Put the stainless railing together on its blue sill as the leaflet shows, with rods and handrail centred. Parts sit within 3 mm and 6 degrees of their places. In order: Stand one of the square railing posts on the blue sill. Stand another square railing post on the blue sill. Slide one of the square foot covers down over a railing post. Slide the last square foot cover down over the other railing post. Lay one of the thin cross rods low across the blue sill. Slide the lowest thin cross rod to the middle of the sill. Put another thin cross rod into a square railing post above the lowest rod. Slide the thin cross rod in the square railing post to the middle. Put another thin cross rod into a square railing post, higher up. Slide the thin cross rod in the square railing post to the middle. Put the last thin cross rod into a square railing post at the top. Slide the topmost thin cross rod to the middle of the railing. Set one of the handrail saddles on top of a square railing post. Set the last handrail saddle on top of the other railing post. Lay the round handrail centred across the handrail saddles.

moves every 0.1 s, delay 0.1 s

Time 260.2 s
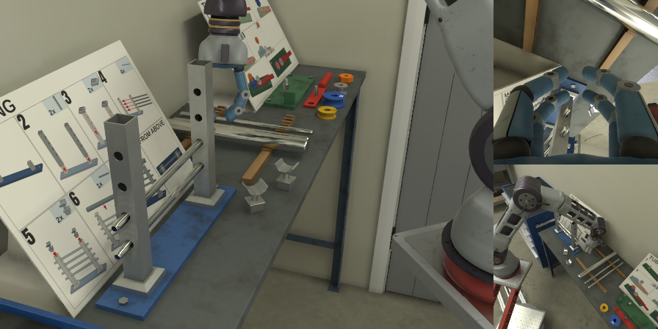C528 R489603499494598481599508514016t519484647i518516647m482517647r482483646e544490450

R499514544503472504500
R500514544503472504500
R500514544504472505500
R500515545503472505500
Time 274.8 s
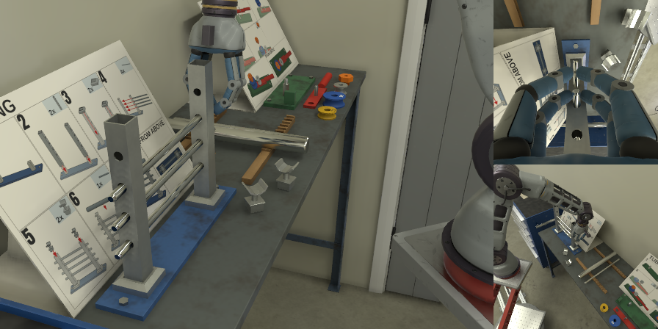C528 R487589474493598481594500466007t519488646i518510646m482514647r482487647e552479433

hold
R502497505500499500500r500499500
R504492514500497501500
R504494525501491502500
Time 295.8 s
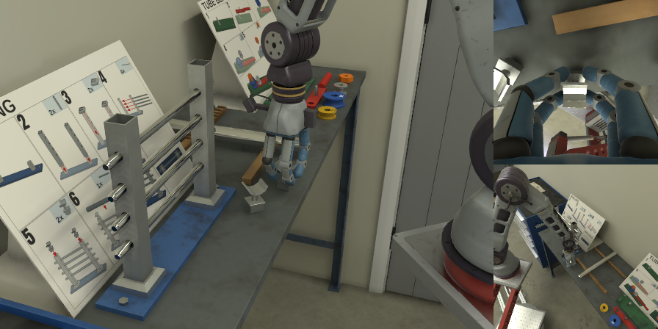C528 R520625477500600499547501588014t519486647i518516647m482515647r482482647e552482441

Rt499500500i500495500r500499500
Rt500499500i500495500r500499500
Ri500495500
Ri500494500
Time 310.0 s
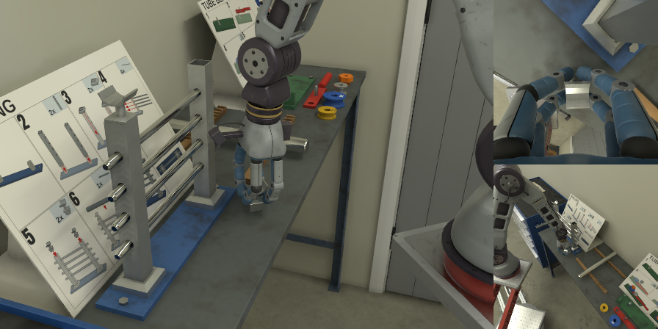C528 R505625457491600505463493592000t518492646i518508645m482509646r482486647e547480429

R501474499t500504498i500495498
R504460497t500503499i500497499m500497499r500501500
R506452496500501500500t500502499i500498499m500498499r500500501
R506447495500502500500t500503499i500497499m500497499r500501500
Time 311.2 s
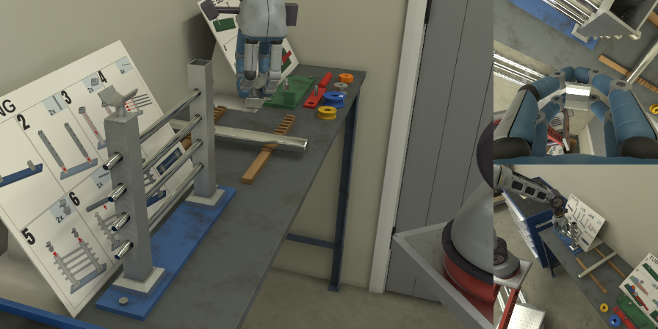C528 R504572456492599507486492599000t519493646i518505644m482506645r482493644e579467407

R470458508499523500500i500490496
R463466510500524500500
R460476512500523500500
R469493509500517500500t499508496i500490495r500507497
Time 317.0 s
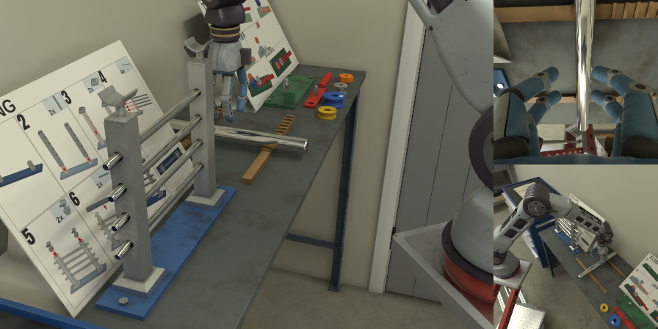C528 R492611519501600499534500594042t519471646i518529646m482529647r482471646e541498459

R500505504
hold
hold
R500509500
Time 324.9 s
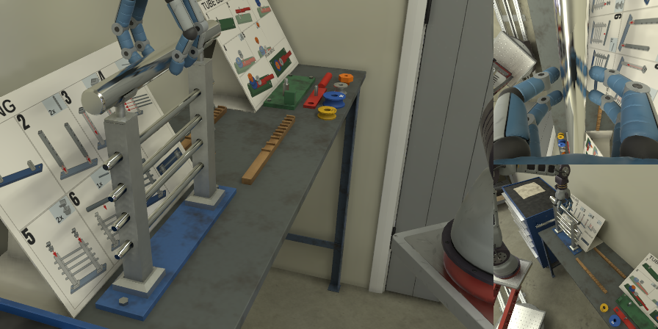C528 R472556434500600501406500534041t519470646i518527646m482528646r482471647e559471409

hold
R500498500
R500488500
R502477499
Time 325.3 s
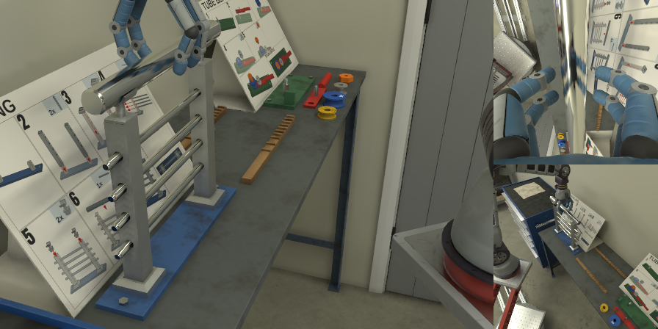C528 R472556434500600501406500534050t519467646i518533646m482533646r482467647e559471409

R510472497
R520472493
R531476490
R537481488
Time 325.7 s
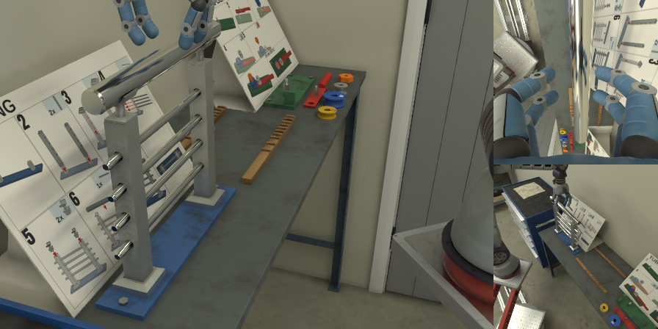C528 R476546433500600501406500534050t519467646i518533646m482533646r482467647e565469407

R534486488
R527489490
R515494495
R507498498
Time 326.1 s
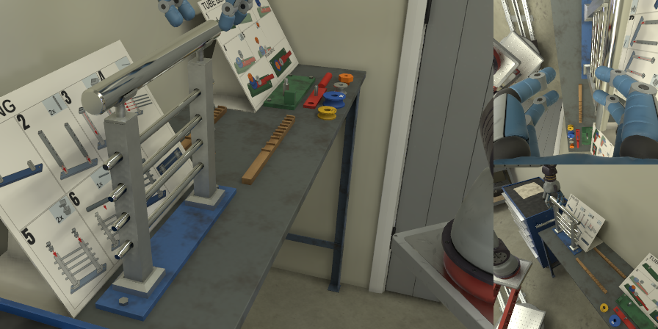C528 R490540428500600501406499534050t519467646i518533646m482533646r482467647e580467403

hold
hold
hold
hold
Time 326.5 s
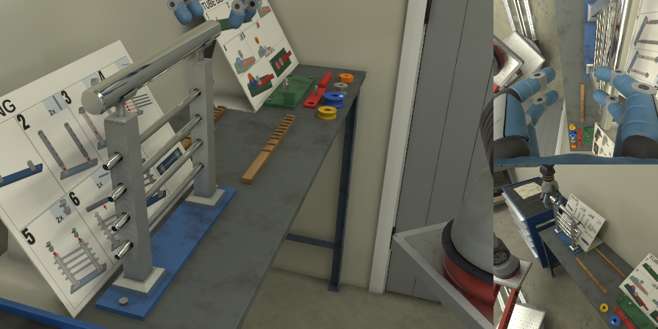C528 R491539427500600501406500534050t519467646i518533646m482533646r482467647e581466403

hold
hold
hold
hold
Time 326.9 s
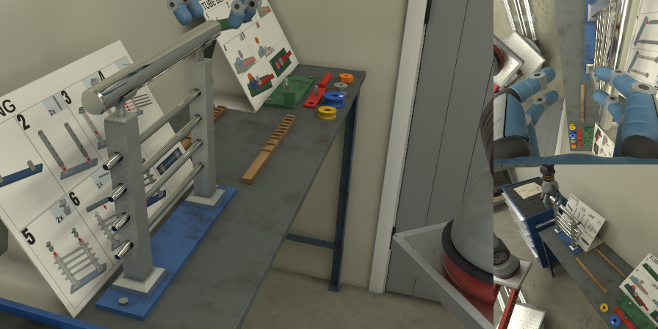C528 R491539427500600501406500534050t519467646i518533646m482533646r482467647e581466403

hold
hold
hold
hold
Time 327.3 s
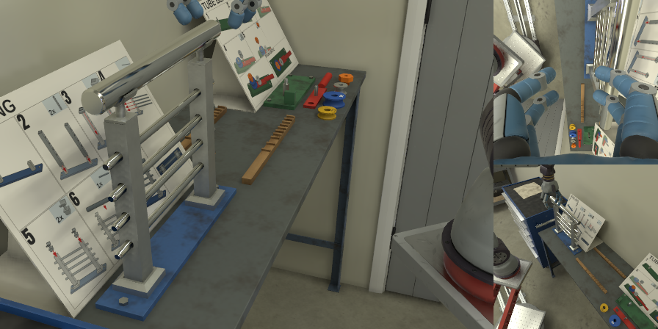C528 R491539427500600501406500534050t519467646i518533646m482533646r482467647e581466403

done
